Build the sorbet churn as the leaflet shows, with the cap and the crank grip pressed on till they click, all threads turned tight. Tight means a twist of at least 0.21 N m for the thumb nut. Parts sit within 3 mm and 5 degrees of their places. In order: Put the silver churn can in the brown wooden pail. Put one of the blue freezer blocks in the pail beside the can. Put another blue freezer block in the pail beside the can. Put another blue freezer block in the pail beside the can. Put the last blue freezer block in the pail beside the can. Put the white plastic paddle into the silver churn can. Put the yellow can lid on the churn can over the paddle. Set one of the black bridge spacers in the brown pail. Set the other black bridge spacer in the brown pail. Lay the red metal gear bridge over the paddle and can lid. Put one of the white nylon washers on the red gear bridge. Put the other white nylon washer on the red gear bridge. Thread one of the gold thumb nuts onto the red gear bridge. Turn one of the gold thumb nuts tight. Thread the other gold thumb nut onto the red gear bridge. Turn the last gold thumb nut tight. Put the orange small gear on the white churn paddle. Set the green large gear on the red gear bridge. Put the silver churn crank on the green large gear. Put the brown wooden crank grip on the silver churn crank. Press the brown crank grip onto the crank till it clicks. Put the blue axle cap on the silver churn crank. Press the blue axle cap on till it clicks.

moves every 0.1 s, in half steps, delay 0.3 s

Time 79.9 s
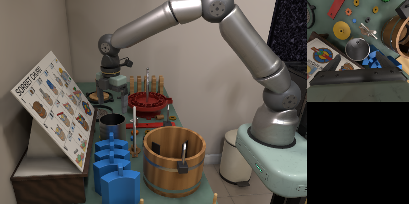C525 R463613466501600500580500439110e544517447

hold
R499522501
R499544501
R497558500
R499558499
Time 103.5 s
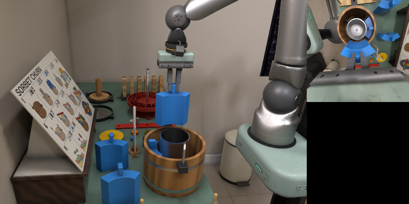C525 R517587452500600500401500488014e600492449

R499536501
R500536500
R500542500
R500550500
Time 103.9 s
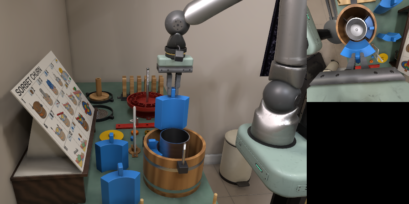C525 R517592452500600500401500488014e598492448

R500562500
R503576500
R500582500e439520457
R500582500
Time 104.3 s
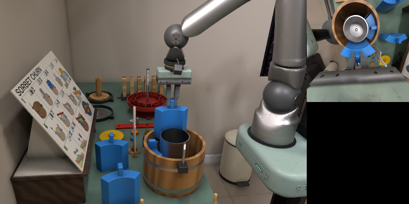C525 R516602452500600500401500488014e593493444

R500572500
R501558501
R501540501
R500522500
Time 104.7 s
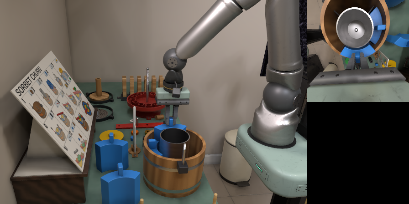C525 R517621451500600500401500488014e580497435

R500508500
hold
hold
R501502499500500500522
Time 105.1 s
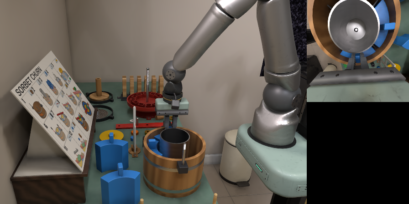C525 R517629452500600500401500488014e571501432

hold
hold
hold
hold
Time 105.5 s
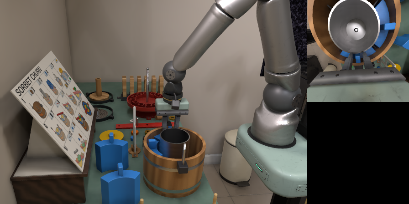C525 R517629452500600500401500488036e571501432

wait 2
R500480500
R499460501
R492444500
R480438497
R452452492
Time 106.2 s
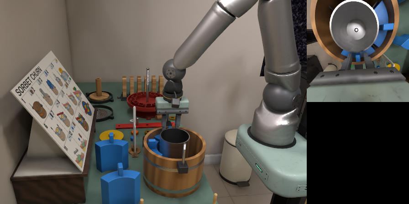C525 R517626452500600500401500488036e573500432

R421472489
R405486488
R405488488
R405490488500502500500
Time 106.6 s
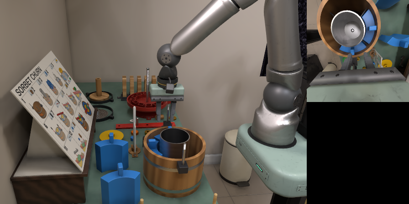C525 R509615451500600500401500488036e578498434

R405492485
R405494485
R405498488
R412506489
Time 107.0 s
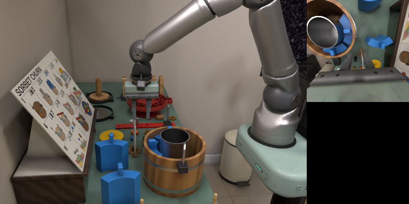C525 R487612448501600500401501489036e564506428

R426512489500502503500
R456522493
R487528499
R501518501
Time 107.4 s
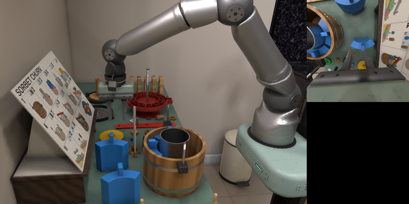C525 R467613445501600500401501490036e549516426

hold
R500500500
hold
R500504500
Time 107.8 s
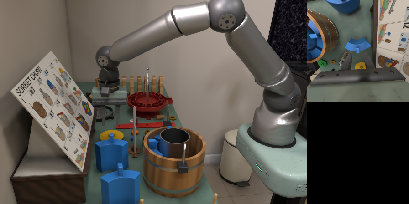C525 R464617444500600500400500490036e544521425

R500522500500498500500
R501540499
R501554499
R501558499
R500548500
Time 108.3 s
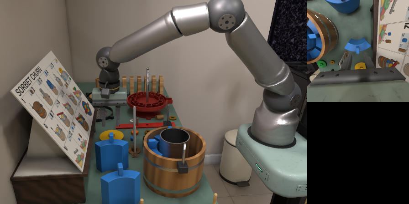C525 R464619444500600500401500490036e544521425

R500532500
R500516500
hold
hold
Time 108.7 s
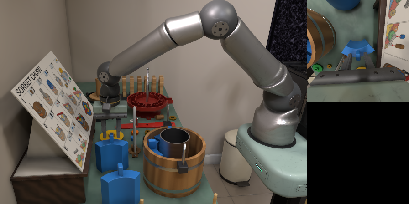C525 R464631444500600500401500489036e540526425

R500498500500500500464
hold
hold
hold
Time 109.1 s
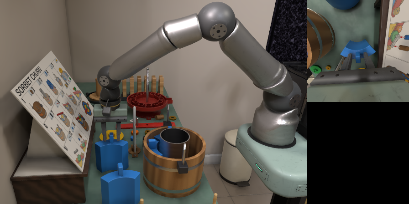C525 R464633444500600500401500489036e539527425

hold
hold
R499478501e507494493
R500456500e516486496
R500440497
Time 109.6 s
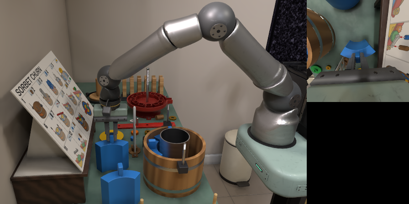C525 R464633444500600500401500489014e539526425

R500432500500498500500
R501430499500484500500
R507432496500466500500
R520432491500452500500
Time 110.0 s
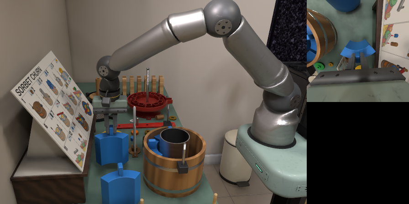C525 R464623444500600500401500489014e542524424

R531430486500442500500
R539434480500436500500
R539446477500436500500
R538456479500436500500
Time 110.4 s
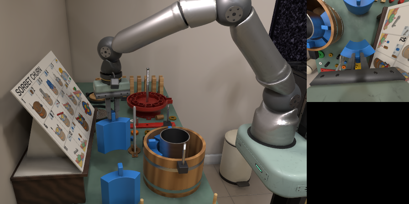C525 R467608443500600500408500461014e548517427

R538462479499436499500
R539464480499438499500
R542466480500438500500
R547464476500436500500
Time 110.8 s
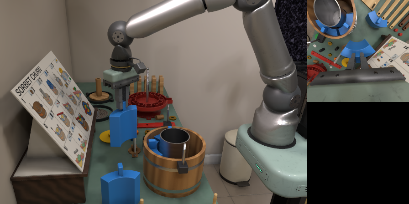C525 R476597438500600501438500421014e560508430

R549464473500436500500
R552464473499438499500
R554466471499438499500
R554468471500436500500
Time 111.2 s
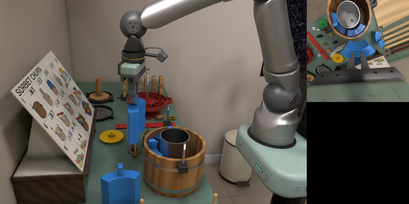C525 R486589433500600500483500401014e570501434

R554470471500436500500
R552472473500436500500
R548476474500438500500
R542482477499438499500
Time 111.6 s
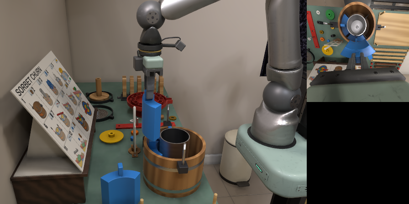C525 R498582427500600500532500405014e582496438

R539484480499436499500
R538488481500436500500
R537492480500436500500
R538502479500436500500
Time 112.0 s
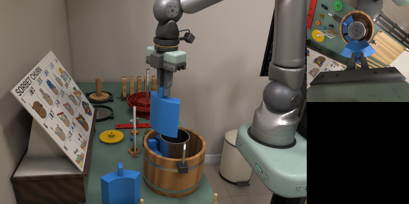C525 R508578421500600500573500432014e591494442

R541510479500438500500
R537522483500440500500
R524536487500446500500
R511538494500462500500
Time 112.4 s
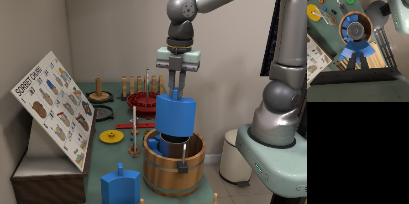C525 R517578417500600500597500475014e598493444

R504530499500480500500
R500516500501492499500
hold
R500496500500500500500
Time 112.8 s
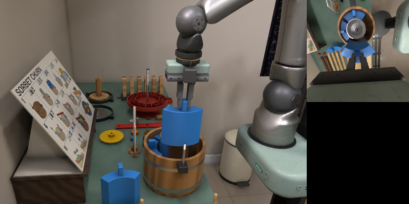C525 R521585414500600500600500510014e600493445

hold
hold
hold
R500516500
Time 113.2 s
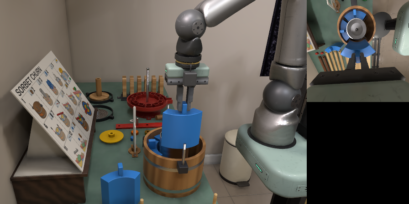C525 R521587414500600500599500512014e599493444

R500532500
R500538500
R501536501
R501540501
R500550500
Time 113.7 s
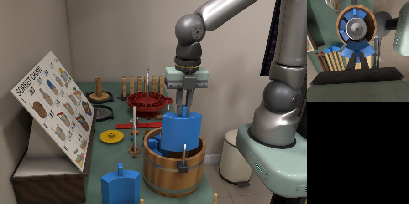C525 R521590414500600500599500512014e597493443

R500564500
R500576500
R500582500
R500582500e450516465
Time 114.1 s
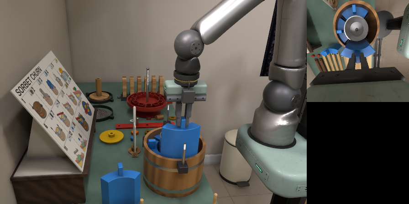C525 R521601414500600500599500512014e593494441

R501572501
R503558500
R500540500
R500522500
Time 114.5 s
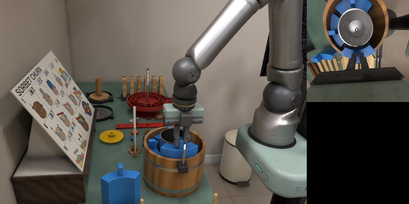C525 R521619414500600500599500512014e582497435

R501508501
hold
hold
R500502500500500500522
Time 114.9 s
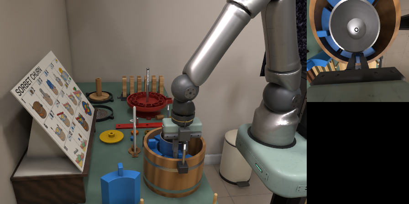C525 R521629414500600500599500512014e575500431

hold
hold
hold
hold
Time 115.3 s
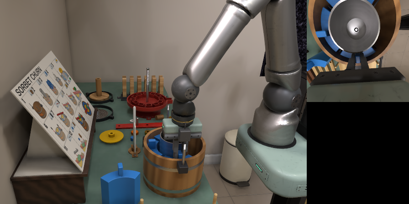C525 R521629414500600500599500512015e575500431

hold
R500480500
R499456499
R490440499500498500500
R473438493
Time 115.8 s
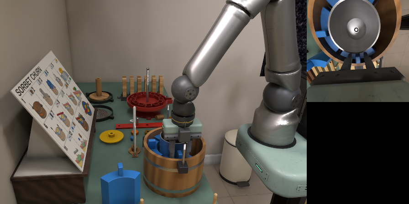C525 R521629414500600500599500512036e575500431

R443452483500496500500
R416472476500494500500
R404486472500494500500
R402488471500494500500
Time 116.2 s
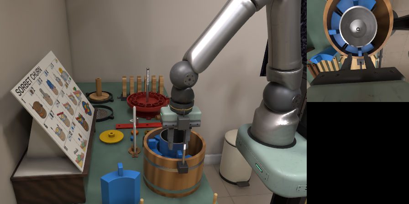C525 R518618414500600500599500513036e581497434

R402490471500494500500
R404496472499492501500
R409502475499494501500
R421510478500496500500e443544472
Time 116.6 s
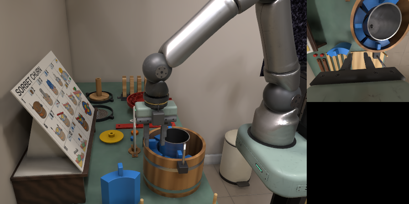C525 R498613408500600500599500517036e569502430

R450522485
R484530493
R500520500500500503500
hold
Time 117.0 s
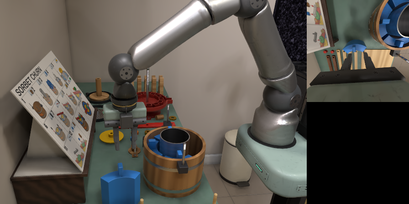C525 R478613402501600500598499522036e555512424

hold
hold
R500522500
R500542500
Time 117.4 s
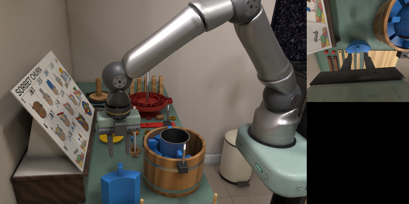C525 R476617401500600500598500522036e552514423

R500556500
R501558501
R501548501
R500532500
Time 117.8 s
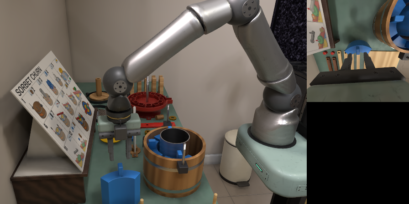C525 R476622401500600500598500522036e551516422

R500516500
hold
hold
R500498500500500500464
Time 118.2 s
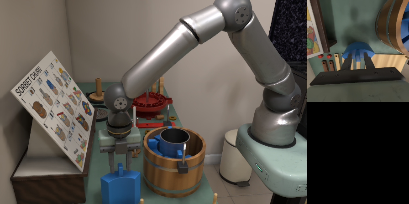C525 R477632401500600500598500522036e547520421

hold
hold
hold
hold
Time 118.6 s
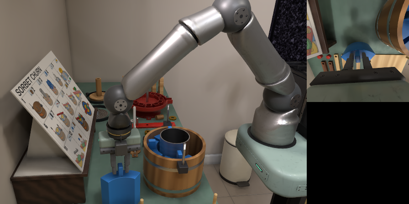C525 R476633401500600500598500522013e547520421

hold
R500478500
R500456500
R500438500
R500430500
R501422501500512500500
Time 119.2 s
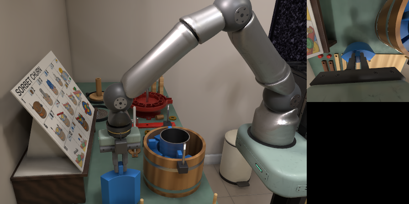C525 R476630401500600500598500522014e547519421

R507416504500528500500
R523410511499542501500
R540408520499550501500
R553414529500556500500
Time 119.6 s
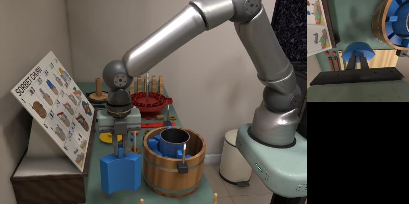C525 R477614402500600501599500515014e553514423

R564428535501560499500
R575442541500560500500
R584450546499560499500
R589460549499558499500
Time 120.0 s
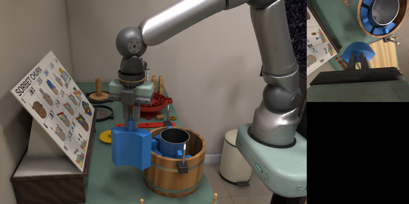C525 R486595407500600500597500475014e566504427

R591468550500554500500
R592472552501554499500
R592476552500556497500
R588484548500560500500
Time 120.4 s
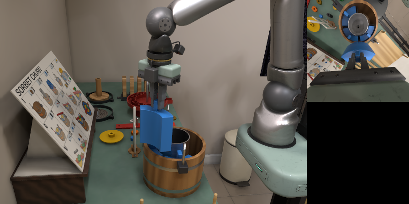C525 R505585417499600500576500435014e585495436

R582490545500562500500
R578500543500552500500
R571514539500540500500e564508546
R545526525499528499500e534506528
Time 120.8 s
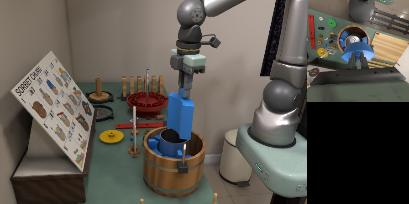C525 R525581428499600500540500408014e605492449

R518530510500516497500
R504520501501508499500
hold
hold
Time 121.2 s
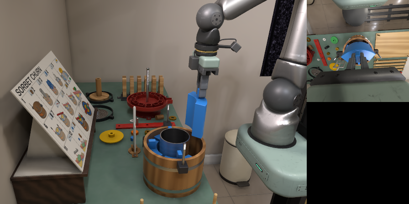C525 R537585435500600499513499401014e618493459

hold
R500498500
hold
R500508500
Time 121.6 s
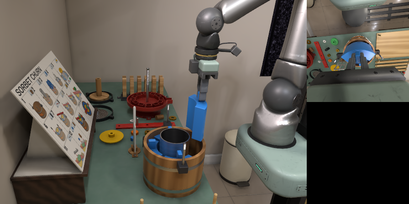C525 R538587435500600500511500401014e618493458

R500524500500498500500
R500534500
R500536500
R500538500
R499544501
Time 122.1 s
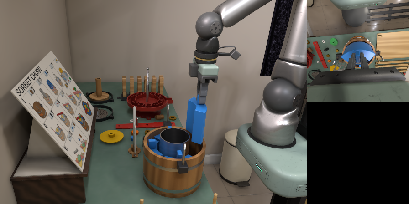C525 R538591435500600500512500401014e617493457

R500556500
R500570500
R500580500
R500584500
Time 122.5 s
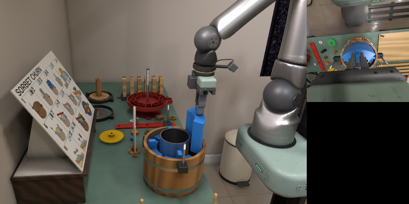C525 R537601435500600500512500401014e612492454

R500576500
R501564501
R501550501
R500532500
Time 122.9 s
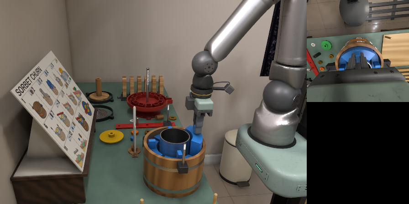C525 R537619435500600500512500401014e599492446

R500514500
hold
R500500500
hold
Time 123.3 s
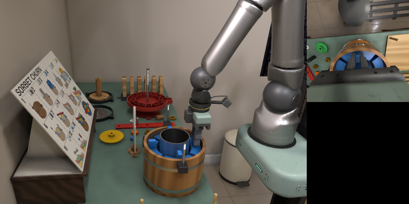C525 R537629435500600500512500401014e587495439

hold
R500502500500500500522
hold
hold
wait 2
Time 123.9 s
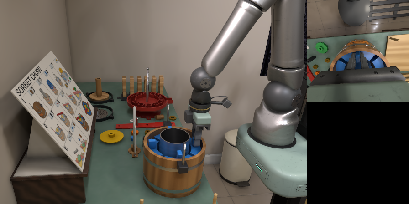C525 R538629435500600500512500401015e587495439

hold
hold
hold
R500500497
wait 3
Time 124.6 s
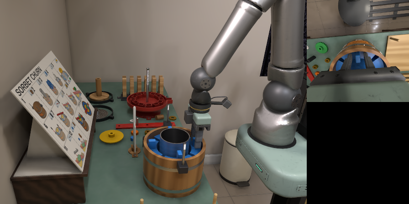C525 R538630435500600500512500401036e587495439

R500480500
R499458501
R493440507
R482436513
R458446529
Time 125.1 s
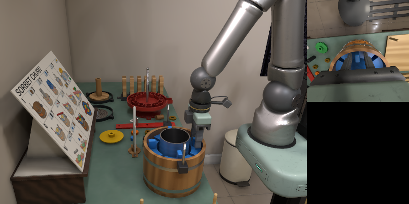C525 R537628435500600500512500401036e588494440

R432458543
R420468550
R420472553
R421474554
